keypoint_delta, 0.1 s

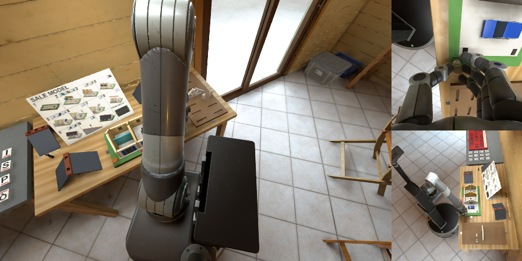R -93 756 521, -6 99 9, -51 -10 86, 17, tips 0 -20 175, 30 17 177, 0 21 178, -30 16 177. Base. Head -80 57. Camera 811, 0 83 55, 100 0 0

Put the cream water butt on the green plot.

R502502499490499515505501489t500504498i500500500m500492497r500500500 B500500500
